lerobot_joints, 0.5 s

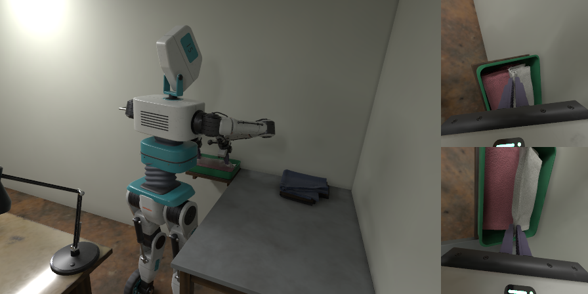R joints 83 38 -111 119 -144 66 -1, 491 -116 91, 55 9 -83, 82 14 56, 8. L joints 73 25 -101 117 35 -91 17, 457 84 90, 55 9 -83, 82 14 55, 6. Torso joints 403. Base. Camera -978 -839 751, 84 44 -32, 49 -87 6
{"right_j1.pos": 83.4, "right_j2.pos": 38.0, "right_j3.pos": -111.3, "right_j4.pos": 118.6, "right_j5.pos": -143.9, "right_j6.pos": 65.9, "right_j7.pos": -1.1, "right_grip.pos": 6, "left_j1.pos": 72.6, "left_j2.pos": 25.5, "left_j3.pos": -100.9, "left_j4.pos": 117.4, "left_j5.pos": 34.9, "left_j6.pos": -90.8, "left_j7.pos": 16.9, "left_grip.pos": 5, "t1.pos": 402.6, "forward.pos": 0.0, "left.pos": 0.0, "turn_left.pos": 0.0}

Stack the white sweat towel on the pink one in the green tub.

{"right_j1.pos": 84.0, "right_j2.pos": 37.6, "right_j3.pos": -111.0, "right_j4.pos": 117.4, "right_j5.pos": -135.6, "right_j6.pos": 65.6, "right_j7.pos": -4.8, "right_grip.pos": 5, "left_j1.pos": 71.6, "left_j2.pos": 25.7, "left_j3.pos": -98.9, "left_j4.pos": 116.5, "left_j5.pos": 40.7, "left_j6.pos": -89.5, "left_j7.pos": 14.9, "left_grip.pos": 5, "t1.pos": 402.6, "forward.pos": 0.0, "left.pos": 0.0, "turn_left.pos": 0.0}
